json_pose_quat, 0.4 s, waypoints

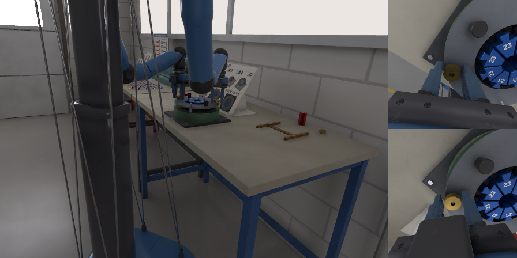R 513 -163 105, 0 0 -100, -34 94 0, 38. L 486 46 105, 0 0 -100, -17 -99 0, 38. Base. Camera -688 -568 402, 86 38 -34, 41 -91 4
{"right": {"position": [0.513, -0.163, 0.105], "rotation": [0.002, 0.175, -0.985, 0.001], "gripper": 0.038}, "left": {"position": [0.486, 0.046, 0.105], "rotation": [0.001, -0.996, 0.086, 0.001], "gripper": 0.038}, "base": [0.000, 0.000, 0.000]}

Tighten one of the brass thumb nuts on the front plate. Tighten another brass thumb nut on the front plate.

{"right": {"position": [0.513, -0.164, 0.105], "rotation": [0.001, 0.227, -0.974, 0.001]}, "left": {"rotation": [0.001, -1.000, 0.031, 0.001]}}
